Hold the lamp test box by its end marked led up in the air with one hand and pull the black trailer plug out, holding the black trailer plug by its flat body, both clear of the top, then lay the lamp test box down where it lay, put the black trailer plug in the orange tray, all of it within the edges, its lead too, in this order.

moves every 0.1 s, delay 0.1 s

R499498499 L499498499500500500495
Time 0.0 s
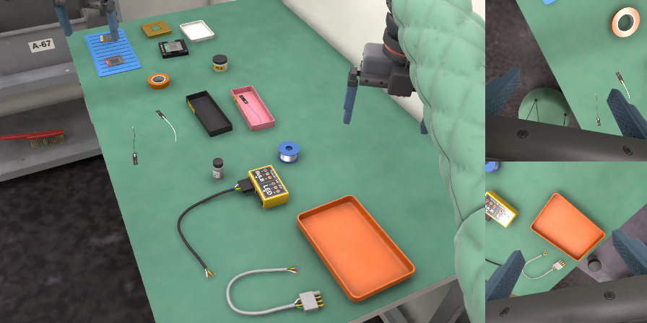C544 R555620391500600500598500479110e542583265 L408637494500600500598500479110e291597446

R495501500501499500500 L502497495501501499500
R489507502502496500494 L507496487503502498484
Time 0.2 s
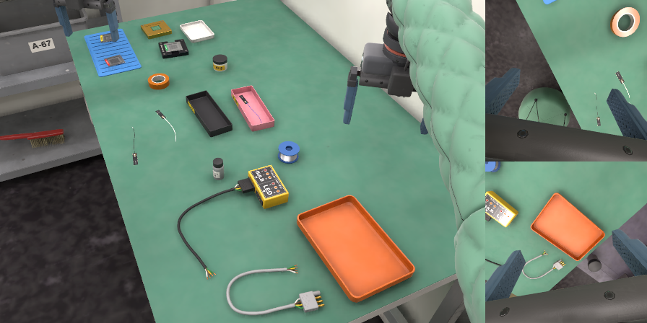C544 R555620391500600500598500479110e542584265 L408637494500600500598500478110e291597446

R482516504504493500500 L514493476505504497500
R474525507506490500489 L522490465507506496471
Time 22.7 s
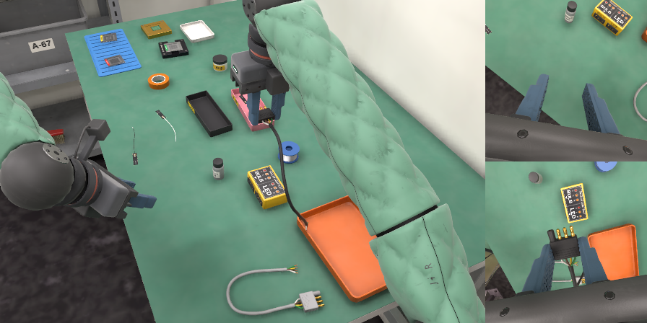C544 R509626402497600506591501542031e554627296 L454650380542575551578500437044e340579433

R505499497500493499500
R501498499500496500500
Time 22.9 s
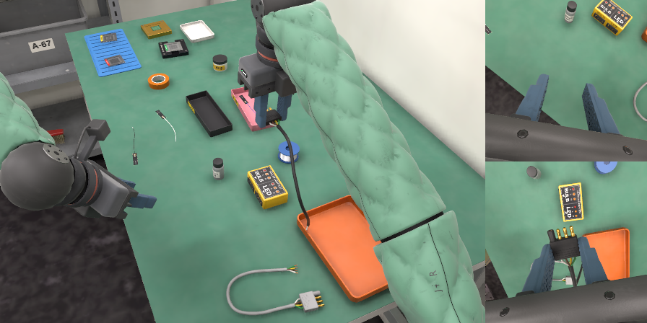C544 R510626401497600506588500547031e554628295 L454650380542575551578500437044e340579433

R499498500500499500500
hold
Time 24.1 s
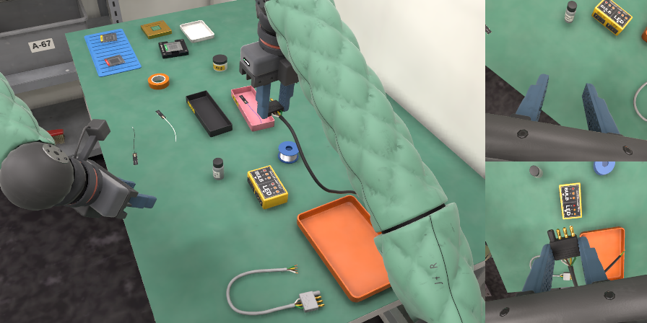C544 R511621401497600506588500548031e554627297 L454650380542575551578500437044e340579433

hold
hold
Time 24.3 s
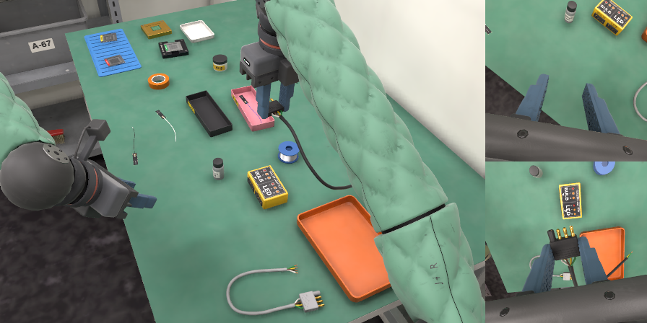C544 R511621401497600506588500548031e554627297 L454650380542575551578500437044e340579433

hold
hold
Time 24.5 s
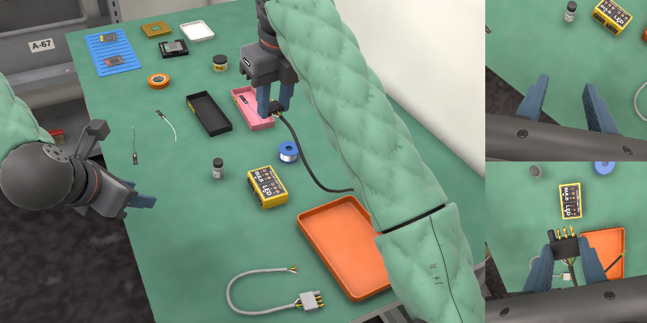C544 R511621401497600506588500548031e554627297 L454650380542575551578500437044e340579433

hold
hold
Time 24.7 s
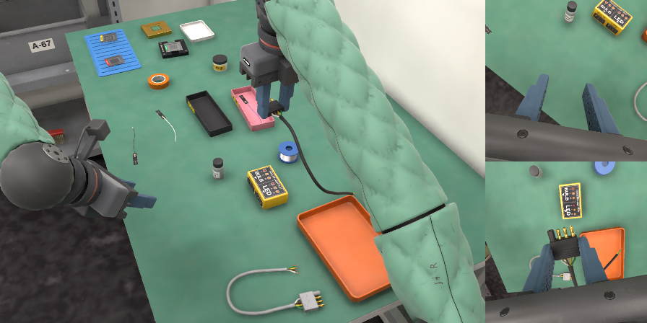C544 R511621402497600506588500548031e554627297 L454650380542575551578500437044e340579433

hold
hold
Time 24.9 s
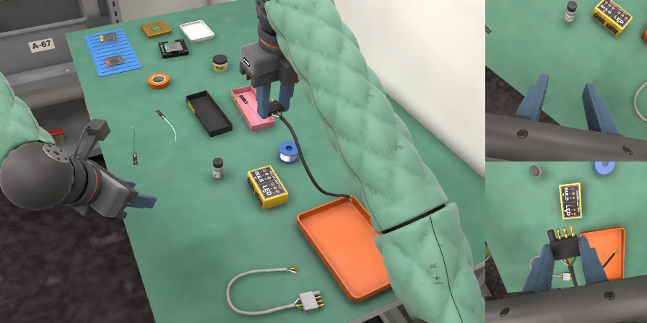C544 R511621401497600506588500548031e554627297 L454650380542575551578500437044e340579433

hold
hold
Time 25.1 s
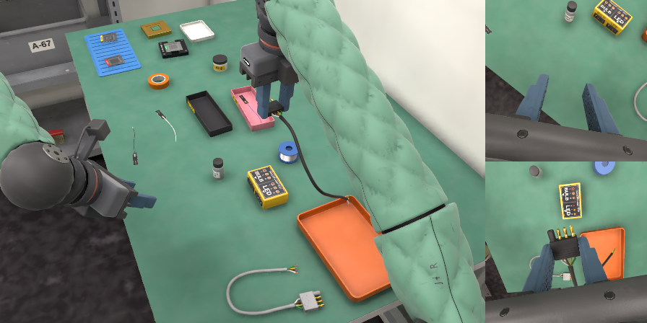C544 R511621401497600506588500548031e554627297 L454650380542575551578500437044e340579433

hold
hold
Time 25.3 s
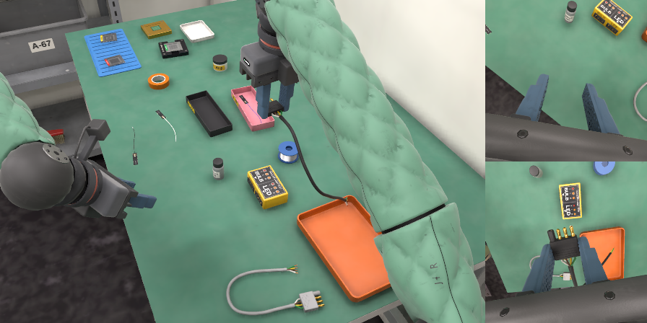C544 R511621401497600506588500548031e554627297 L454650380542575551578500437044e340579433

hold
hold
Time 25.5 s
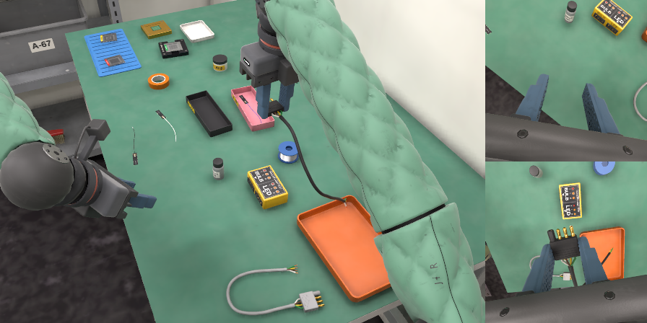C544 R511621401497600506588500548031e554627297 L454650380542575551578500437044e340579433

hold
hold
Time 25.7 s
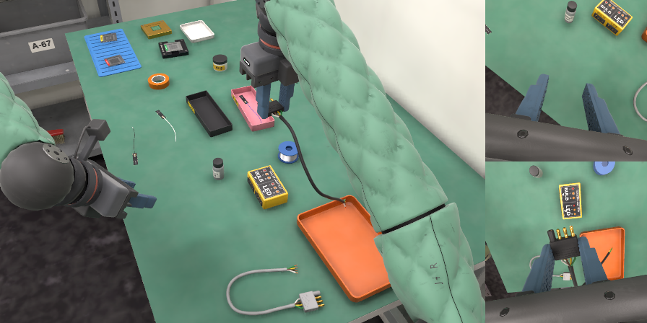C544 R511621401497600506588500548031e554627297 L454650380542575551578500437044e340579433

hold
hold
R499507499
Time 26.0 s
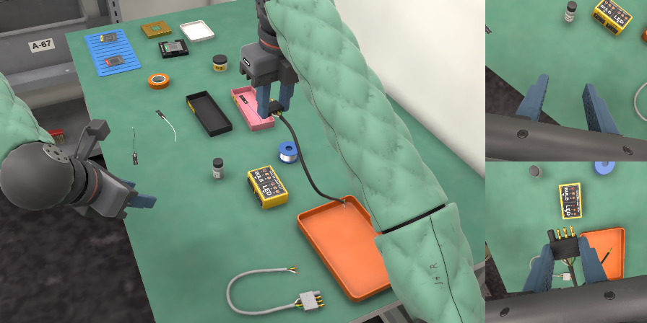C544 R511621401497600506588500548031e554627297 L454650380542575551578500437044e340579433

R499518499
R499532499500499500500
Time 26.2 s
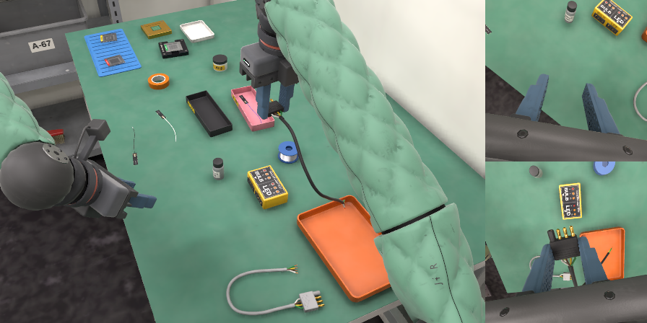C544 R511624401497600506588500548031e554628295 L454650380542575551578500437044e340579433

R501541499
R510542494
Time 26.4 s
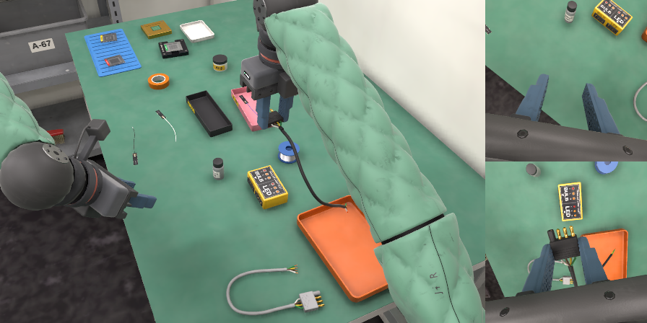C544 R511632402497600506587500549031e554630291 L454650380542575551578500437044e340579433

R519540489
R526536486
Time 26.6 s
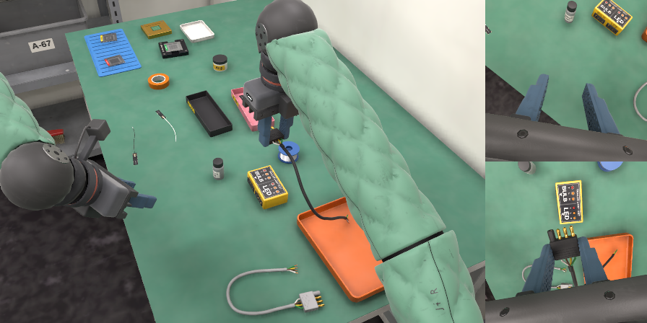C544 R514641400497600505587500549031e554631284 L454650380542575551578500437044e340579433

R529533484
R530532483501501500500
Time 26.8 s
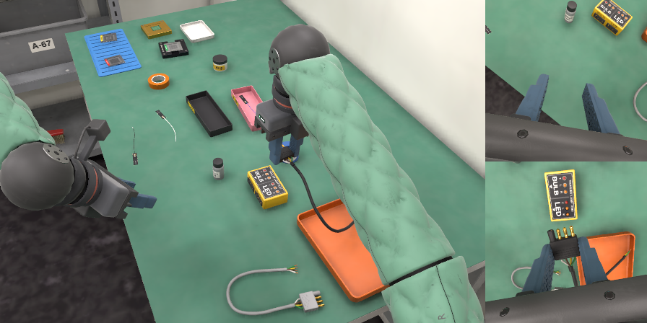C544 R520649397496600506587500549031e553631276 L454650380542575551578500437044e340579433

R530532483
R529531483500502500500
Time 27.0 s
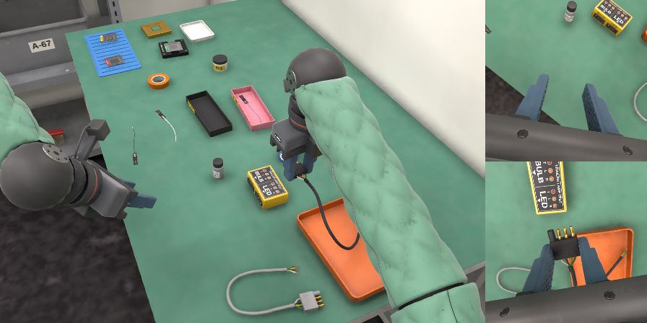C544 R527657394496600506588500548031e552630268 L454650380542575551578500437044e340579433

R526530483
R523528484500502499500e497500479
